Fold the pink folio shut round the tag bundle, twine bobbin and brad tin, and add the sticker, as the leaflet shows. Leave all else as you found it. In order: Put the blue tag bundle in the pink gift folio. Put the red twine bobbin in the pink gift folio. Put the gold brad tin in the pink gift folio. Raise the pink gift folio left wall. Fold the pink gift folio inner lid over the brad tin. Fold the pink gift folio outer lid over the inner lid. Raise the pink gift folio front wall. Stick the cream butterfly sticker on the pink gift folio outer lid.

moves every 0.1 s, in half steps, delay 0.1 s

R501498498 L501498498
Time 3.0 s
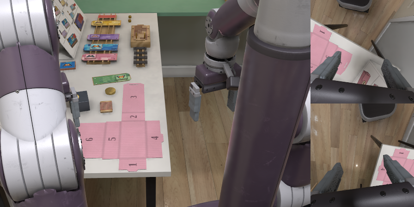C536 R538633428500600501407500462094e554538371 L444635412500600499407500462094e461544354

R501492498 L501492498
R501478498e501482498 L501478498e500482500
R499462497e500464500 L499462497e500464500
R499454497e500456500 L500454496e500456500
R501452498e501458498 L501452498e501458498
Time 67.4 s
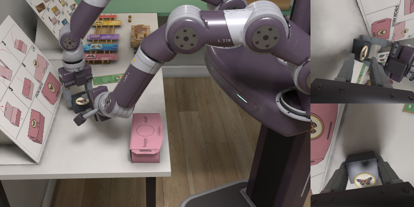C536 R438675496499600500582501557064e487568504 L449667483449549571471413540036e520582436

L480514528
L482510526
L490504514
hold
L502496499500500500500
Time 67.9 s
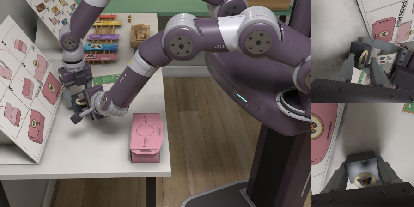C536 R438675496499600500582501557064e487568504 L445671489448548570472412539036e518589441

L502498499
hold
L499498498500500500464
hold
hold
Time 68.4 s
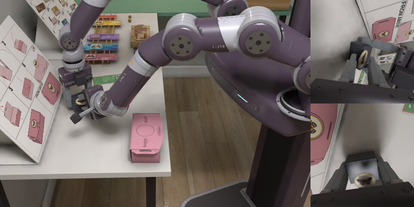C536 R438675496499600500582501557064e487569504 L445671489448549570471413539014e518589441

R504508499
hold
L502500499
hold
hold
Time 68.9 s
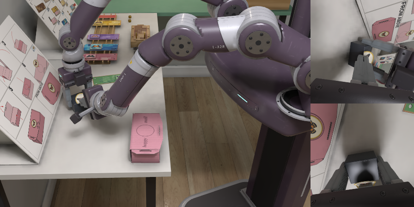C536 R438675496499600500582501557064e487569504 L445671489448549570471413539000e518589441

L502498499
L505496496
L519484476
R504506499 L533470456500498500500
R504502499 L543464449499486496500
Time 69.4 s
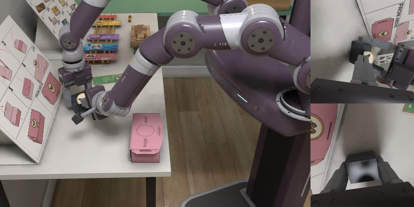C536 R438675496499600500582501557064e487569504 L448668485448548570471413539000e519586439

R504494499 L546464450495470491500
R504482499 L545468459493456487500
R504470499499504498500 L546474467490446484500
R502470499500534500500 L550478467486442479500
R504480501501568502500 L555482463486444473500
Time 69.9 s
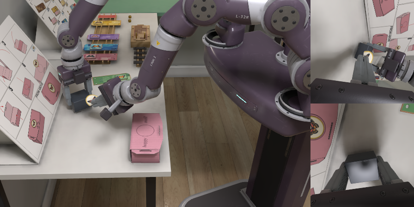C536 R438672496501600500585500553064e488567504 L459660473432558544450419530000e530567440

R506488500501582502500 L558490460487454462500
R506490498500580500500 L558494460489466451500
R503490497500576500500e500500500 L557496463491474446500e510454499
R504488499500574500500 L555498463491480446500
R504488501500576500500 L555498463491484444500
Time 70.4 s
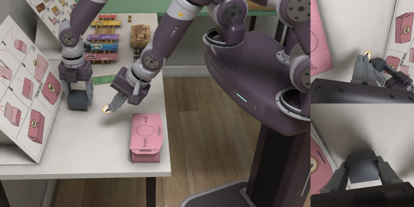C536 R438671496500600500599500489064e488566505 L472658464447583515418445515000e540552444

R506492500500578500500 L559498458487482441500
R506494498500580500500 L560494460489482438500
R506496498500582500500 L560494460489482438500
R506494498500584500500 L543494472493488456500
R506494500500582500500 L521496488497494480500
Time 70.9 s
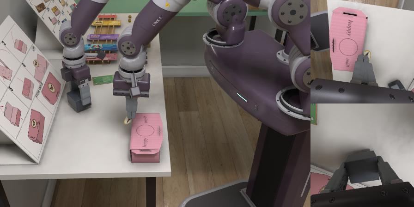C536 R439672496500600500558500418064e489566505 L487657453500600501400500502000e537550442

R506498500500556500500 L509498497
R504504499500522500500
R502508499501504502500
R502506499
R504500499
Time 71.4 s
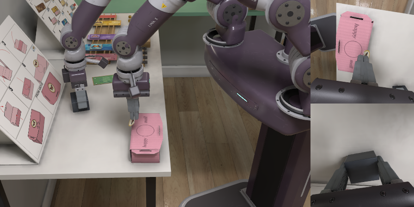C536 R440674496500600500527500404064e488567504 L489657452505600500400505501000e535551441

hold
hold
R502502499500502500530 L514512497
R502500499 L527524497500498500500
R504492499 L531528497
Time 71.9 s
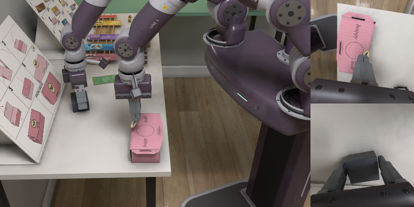C536 R439675496500600500526500404087e488568504 L491659452506600500400506500000e535552442

R504478499 L535528498
R504458499 L532526499
R504438501 L523524500
R512426509 L515520499
R519426519 L508516499
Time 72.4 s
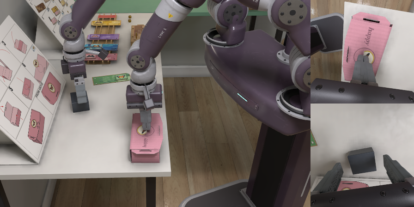C536 R440666496500600500526500404094e490562505 L497666452506600500400506500000e536553442

R529436528 L504512499
R532450531 L502510499
R522472520
hold
hold
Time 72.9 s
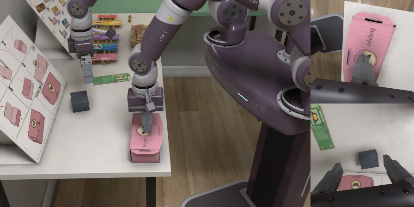C536 R446652502499600500526500404094e498550509 L498668451505600499400505500000e535554443

L502508499
hold
L506508500501500496500
L511506500501500491513
L517506500501500491500
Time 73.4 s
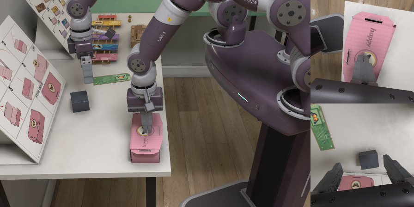C536 R446652502500600500526500404094e498550509 L498668452508600500400508500000e534555443

L519506500501500496519
L516506498
L512506498
hold
L510504499500500500500
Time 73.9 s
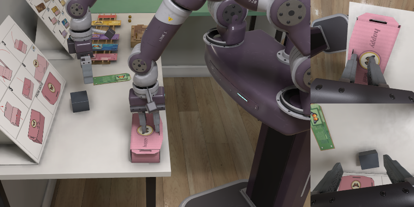C536 R445652502500600500526500404094e498550509 L500668452509600500400509500027e535554443

L510496499501500508500
L506486500500500517500
L485482499499500515500
L470488498
L478494497
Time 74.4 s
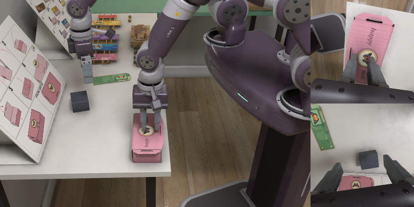C536 R446652502500600500526500404094e498550509 L500666452500600500400500500027e538551442

hold
L500498500
R504496501
L502500499500500500486
L504506499
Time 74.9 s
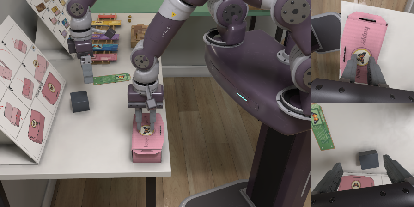C536 R446652502500600500526500404094e498550509 L497666451500600500400500500026e537552442

L504512501
L504514501
L504512499
L504510499
L502510499
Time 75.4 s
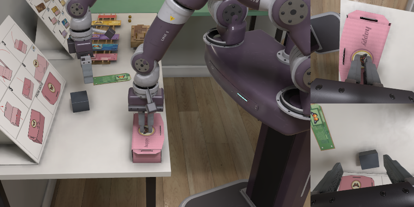C536 R446652503500600500526500404094e498550509 L497669452500600500400500500013e536554443

hold
hold
hold
L504496499
L504480499
L502454499
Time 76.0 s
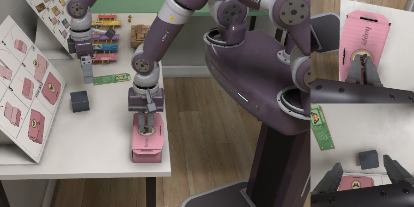C536 R446652502500600500526500404094e498550509 L497669452500600500400500500013e536554443

L506434498500500500540
L512420492500500500540
L518414485500500500540
L524422477500500500540
L527438474500500500527
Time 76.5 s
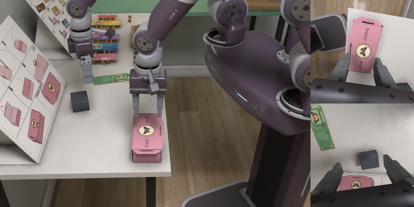C536 R446652503500600500526500404094e498550509 L498653451500600500400500500053e545542440

L519464483
L508488493
hold
hold
hold
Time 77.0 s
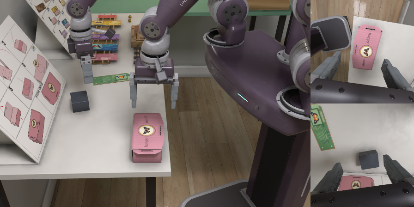C536 R446652502500600500526500404094e498550509 L502643447499600500400499500094e552537437

hold
hold
hold
hold
hold
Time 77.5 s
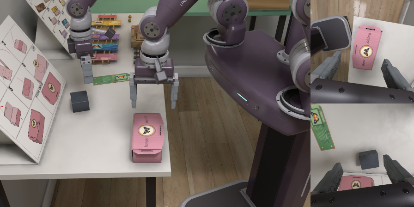C536 R446652502500600500526500404094e498550509 L502643447500600500400500500094e551537437

hold
hold
hold
hold
hold
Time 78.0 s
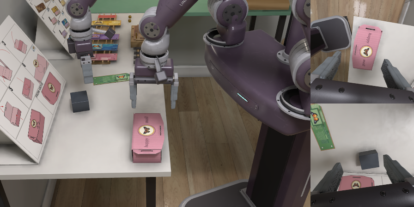C536 R446652502500600500526500404094e498550509 L502643447500600500400500500094e551537437

done
